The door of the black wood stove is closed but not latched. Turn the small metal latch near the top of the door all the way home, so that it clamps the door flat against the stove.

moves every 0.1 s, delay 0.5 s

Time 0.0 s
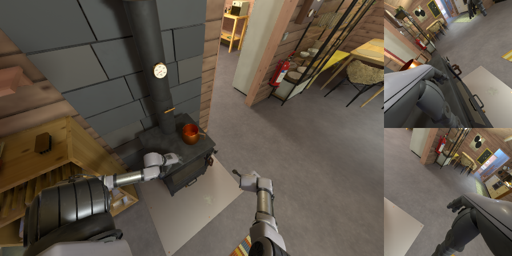C550 R587705312500600500582500558096t515488623i526605624m505606625r484606622l460602603e549609232 L472705334500600500418500442096t515512623i526395624m505394625r484394622l460398603e387632279

hold
B501499501
B504495504
B507490509
B511485514
B515480518
B519475522
B522470526
B525466530
B528463533
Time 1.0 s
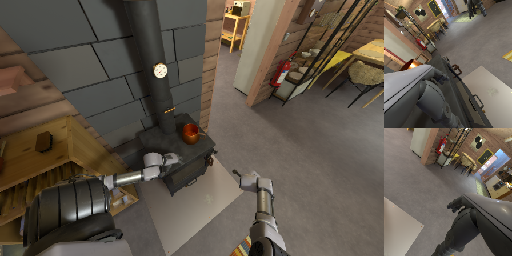C550 R587705312500600500582500558096t515488623i526605624m505606625r484606622l460602603e549609232 L472705335500600500418500442096t515512623i526395624m505394625r484394622l460398603e387632279

B531459537
B534455540
B537452543
B539450545
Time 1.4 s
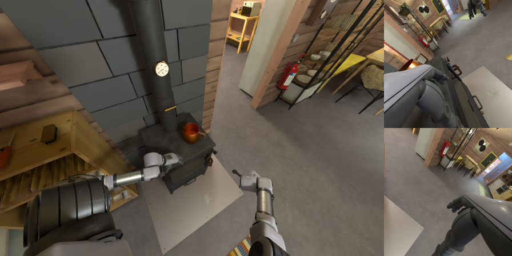C550 R587705312500600500582500558096t515488623i526605624m505606625r484606622l460602603e549609232 L472705335500600500418500442096t515512623i526395624m505394625r484394622l460398603e387632279

B541448547
B543445550
B545443552
B544444551
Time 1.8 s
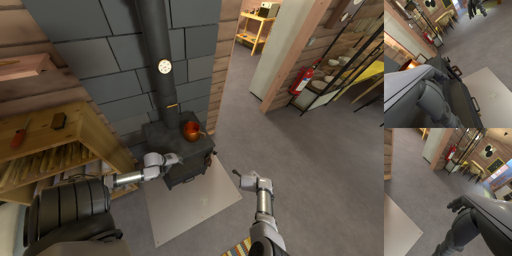C550 R587705312500600500582500558096t515488623i526605624m505606625r484606622l460602603e549609232 L471705334500600500418500442096t515512623i526395624m505394625r484394622l460398603e387632279

B546442553
B546441554
B547441554
B545443553
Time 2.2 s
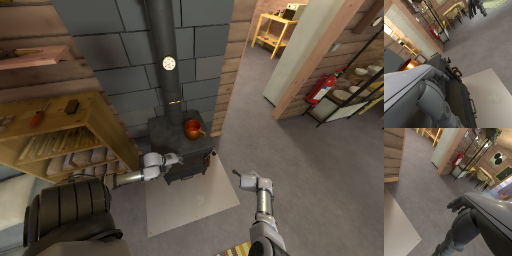C550 R586705312500600500582500558096t515488623i526605624m505606625r484606622l460602603e549609232 L471705334500600500418500442096t515512623i526395624m505394625r484394622l460398603e387632279

B545442553
B544444551
B543445549
B540449546
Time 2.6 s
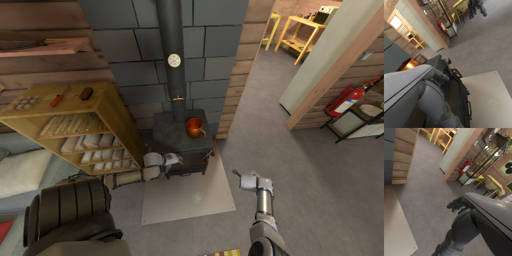C550 R587705312500600500582500558096t515488623i526605624m505606625r484606622l460602603e549609232 L472705334500600500418500442096t515512623i526395624m505394625r484394622l460398603e387632279

B538451545
B537453543
B534456539
B530460536
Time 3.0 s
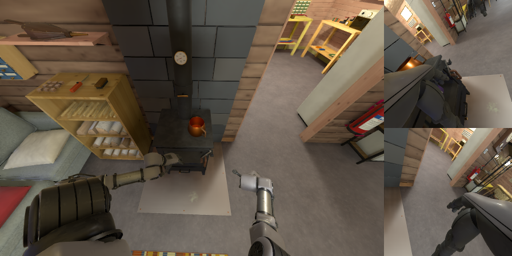C550 R587705312500600500582500558096t515488623i526605624m505606625r484606622l460602603e549609232 L472706334500600500418500442096t515512623i526395624m505394625r484394622l460398603e387632279

B527464533
B524468529
B521472525
B517477520
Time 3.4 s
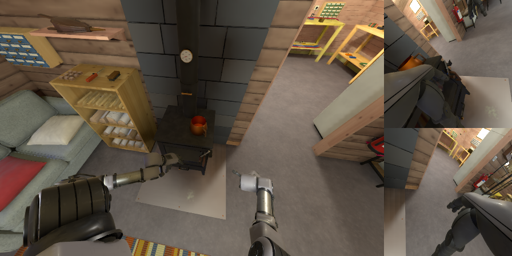C550 R587705312500600500582500558096t515488623i526605624m505606625r484606622l460602603e549609232 L472705334500600500418500442096t515512623i526395624m505394625r484394622l460398603e387632279

B514481516
B510486513
B507491509
B503496504
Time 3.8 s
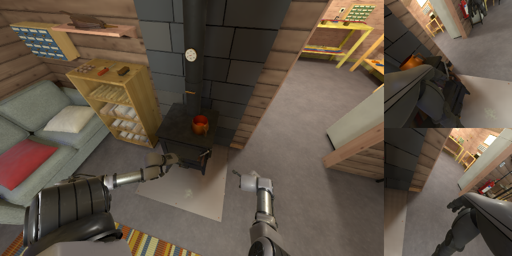C550 R587705312500600500582500558096t515488623i526605624m505606625r484606622l460602603e549609232 L472705334500600500418500442096t515512623i526395624m505394625r484394622l460398603e387632279

hold
hold
hold
hold
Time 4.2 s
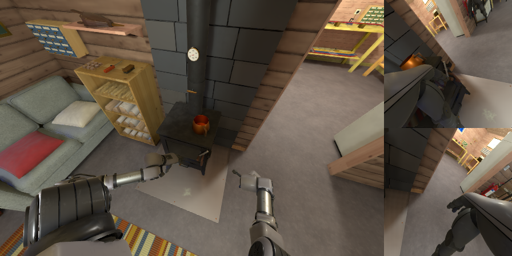C550 R587705312500600500582500558096t515488623i526605624m505606625r484606622l460602603e549609232 L472706334500600500418500442096t515512623i526395624m505394625r484394622l460398603e387632279

L500501500
R500503500e500503500 L500503500e500503500
R500507500e500507500 L500507500e500507500
R500512500e500511500 L500511500e500511500
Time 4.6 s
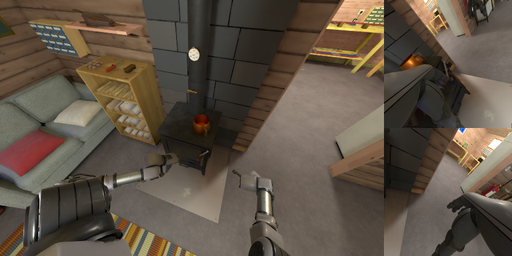C550 R587705312500600500582500558096t515488623i526605624m505606625r484606622l460602603e549609232 L472705334500600500418500442096t515512623i526395624m505394625r484394622l460398603e387632279

R500515500e500515500 L500515500e500515500
R500520500e499521499 L500519500e500519500
R500523500e497528498 L500523500e501522499
R500526500e492541493 L500526500e503525497
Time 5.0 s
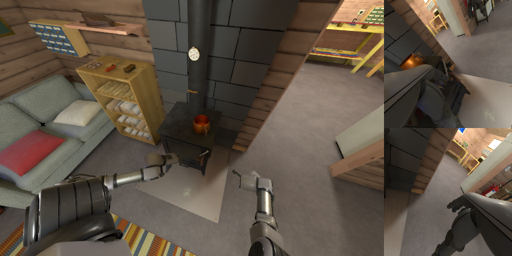C550 R587705312500600500582500558096t515488623i526605624m505606625r484606622l460602603e549609232 L472706335500600500418500442096t515512623i526395624m505394625r484394622l460398603e387631278

R500524500e492539493 L500524500e502523497
R500523499e496530496 L500522499e501521499
R501519501e500521500 L500519500e500520500
R500520501e499522500 L500520500e500520500
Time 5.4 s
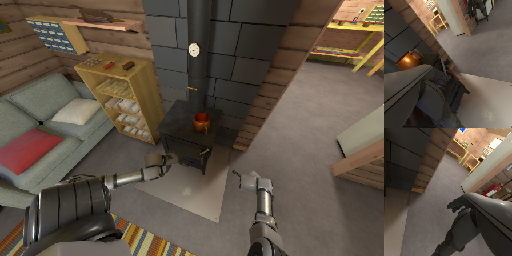C550 R587706312500600500582500558096t515488623i526605624m505606625r484606622l460602603e549609231 L472706335500600500418500442096t515512623i526395624m505394625r484394622l460398603e387631278

R500520501e503515502 L500520500e499520501
R500522500e500522500 L500522500e500522500
R501520501e501519501 L500521501e500521501
R499523499e498525499 L500522499e500521500
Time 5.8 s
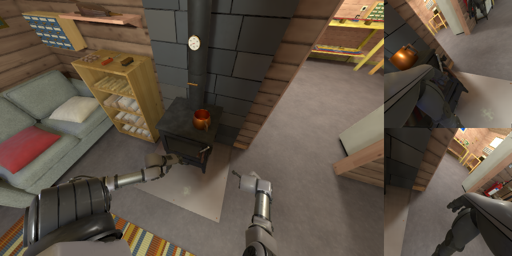C550 R587707312500600500582500558096t515488623i526605624m505606625r484606622l460602603e546615229 L472707334500600500418500442096t515512623i526395624m505394625r484394622l460398603e388632277

R500520501e501518501 L500520500e499521500
R500522500e499522500 L500521500e500521500
R501521501e498525499 L500522500e500522500
R499522499e502519501 L500521500e500522500
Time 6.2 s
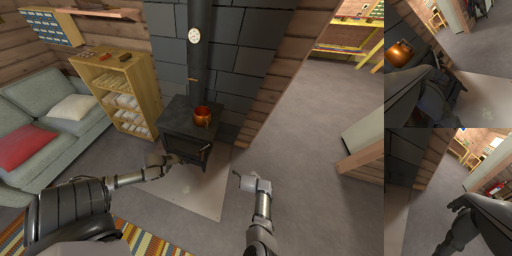C550 R587707312500600500582500558096t515488623i526605624m505606625r484606622l460602603e546614229 L472707335500600500418500442096t515512623i526395624m505394625r484394622l460398603e388632277

R500520500e503514502 L500520500e500520501
R501520501e501520501 L501520501e500520500
R500523500e498526498 L500522500e500522500
R499523499e499523500 L499522499e500522500
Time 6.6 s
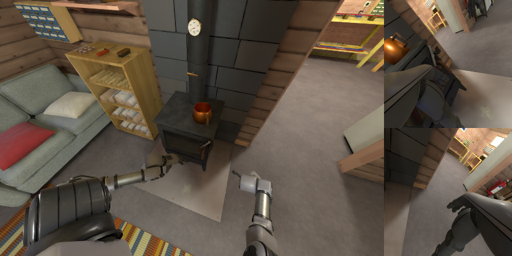C550 R587707312500600500582500558096t515488623i526605624m505606625r484606622l460602603e546614229 L472707335500600500418500442096t515512623i526395624m505394625r484394622l460398603e388632277

R500521500e500522500 L500522500e500521499
R501520501e499523499 L500521500e500521500
R500520500e501518501 L500520500e500520500
R500520500e502516502 L500520500e500520500
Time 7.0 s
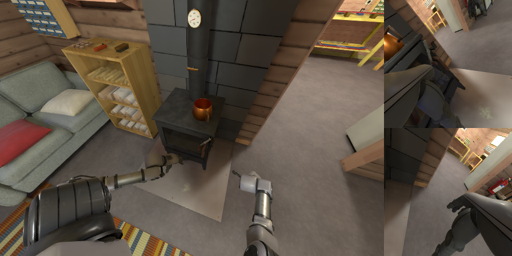C550 R587707312500600500582500558096t515488623i526605624m505606625r484606622l460602603e547614230 L472707335500600500418500442096t515512623i526395624m505394625r484394622l460398603e388632277

R500519501e501518501 L500520500e500520500
R500521500e500519500 L500519500e500520500
R499522499e498524499 L500521500e500521500
R500521500e500521500 L500521500e500521500
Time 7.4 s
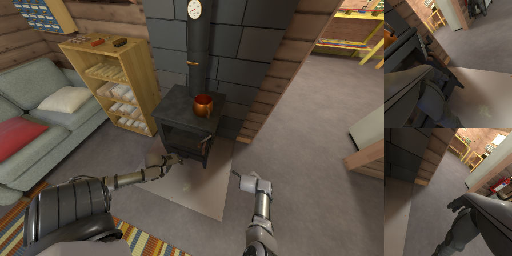C550 R587707312500600500582500558096t515488623i526605624m505606625r484606622l460602603e546615229 L472707334500600500418500442096t515512623i526395624m505394625r484394622l460398603e388632277

R500520500e503516502 L500520500e499520501
R501517501e506507505 L500518500e498519502
R500514500e508501507 L500514500e497515504
R500510500e505502504 L500510500e498511503
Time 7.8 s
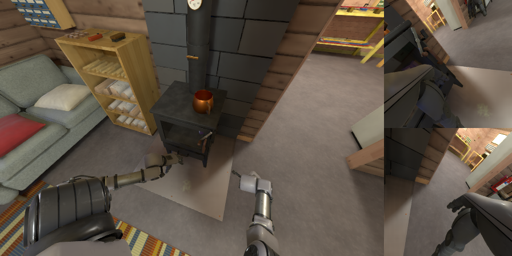C550 R587707312500600500582500558096t515488623i526605624m505606625r484606622l460602603e547613230 L472707334500600500418500442096t515512623i526395624m505394625r484394622l460398603e388632277

R500505500e501504501 L500505500e500506501
Re500502500 L500502500
R500501500
hold
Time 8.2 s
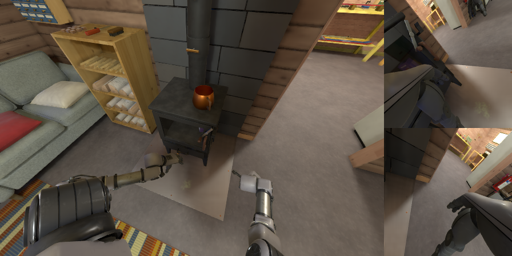C550 R587706312500600500582500558096t515488623i526605624m505606625r484606622l460602603e548611231 L472706334500600500418500442096t515512623i526395624m505394625r484394622l460398603e387631278

hold
hold
L506501500500500496500t500498501i500502501m500503500r500503500l500502501
L514502501501500491500t500494501i499506501m500506500r501506500l501504502
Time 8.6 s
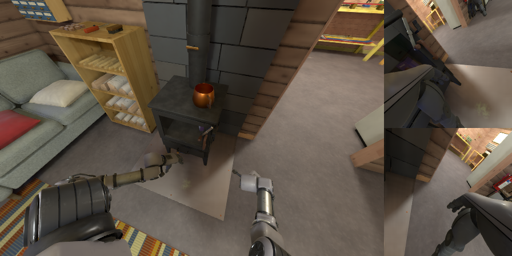C550 R587705312500600500582500558096t515488623i526605624m505606625r484606622l460602603e549609232 L472705334500600500418500442096t515512623i526395624m505394625r484394622l460398603e387632279

L524501502502500484500t500491501i499509501m500509500r501509500l501506503
L533499504504499477500t500490501i499510500m500510500r501510500l501506503
L538495509506497473500t500490500i499510500m500511500r501511500l501506503
L538492512508496471500t500489500i499510500m500511500r501511500l502507503
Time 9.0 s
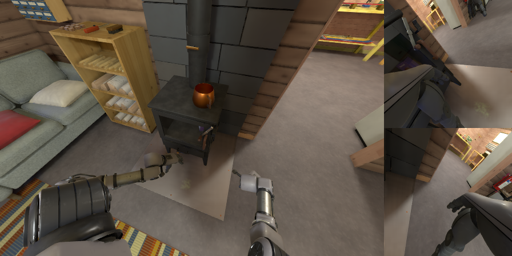C550 R587705312500600500582500558096t515488623i526605624m505606625r484606622l460602603e549610232 L472705334500600500418500442096t515512623i526395624m505394625r484394622l460398603e387632278

L535489516510493471500t500489500i499510500m500511500r501511500l502508502
L530487518511491472500t500489500i499510500m500511500r501510500l502509501
L522488515510491478500t500489500i499511500m500511500r501510500l502510500e523517492
L515490513508491483500t500495500i500502500m500501500r500505500l502507500
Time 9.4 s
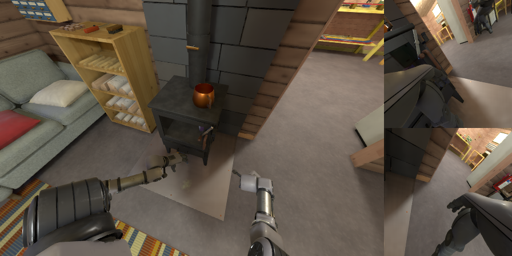C550 R587705312500600500582500558096t515488623i526605624m505606625r484606622l460602603e549610231 L484705336527596504422524442081t515501625i525406626m505405625r485405622l462405607e391637274

L511491513507491486500t501481497i499509499m500505499r500504500l501507500
L511490514509490484500t500501500i500502500m500503500l500502500
L513488517511486481500t500501500i500502500r500502500l500502500
L512487518512482479500t499506501l500501500
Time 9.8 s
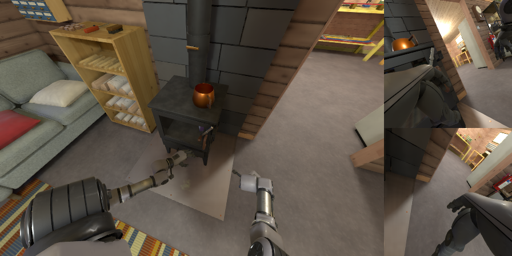C550 R587705312500600500582500558096t515488623i526605624m505606625r484606622l460602603e549610232 L500699344562576522446561442054t515488625i524419626m505419625r486419622l464416609e402646268

L509487517512479480500
L506488514512477481500
L505490510511476483500
L504491507510477486500
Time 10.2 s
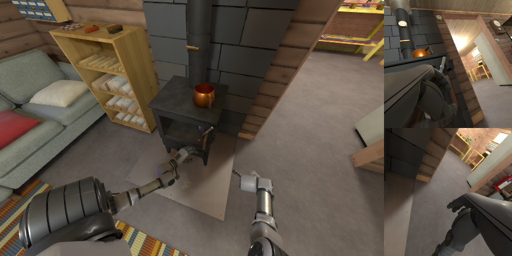C550 R587705312500600500582500558096t515488623i526605624m505606625r484606622l460602603e549610232 L505694350573555540472578445038t516478624i523426625m505424625r487424622l466423609e412651265

L504493503508479489500
L503495501505483491500
L502498500503488494500
L501499500502493497500
